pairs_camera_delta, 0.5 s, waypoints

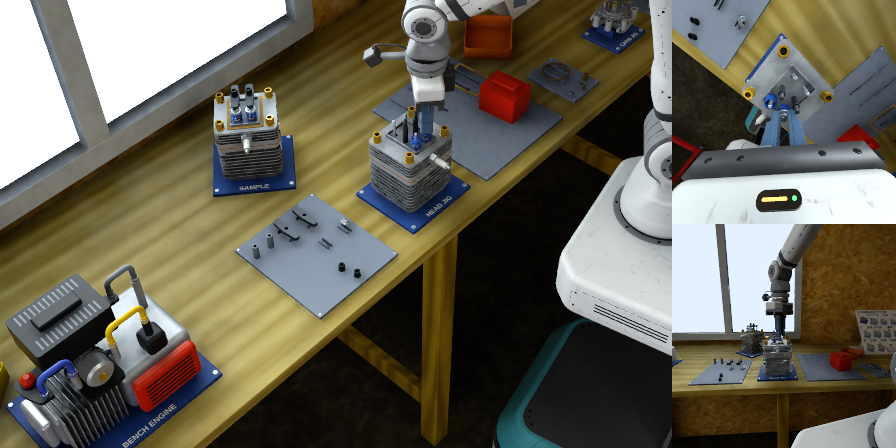R 153 -172 1604, 6 67 74, -4 -74 67, 11. Base. Camera 1247, -6 -67 -74

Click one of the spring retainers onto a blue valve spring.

position x=+0 y=-1 z=-2 grip=+15 | base forward=+0 left=+0 turn_left=+0.0
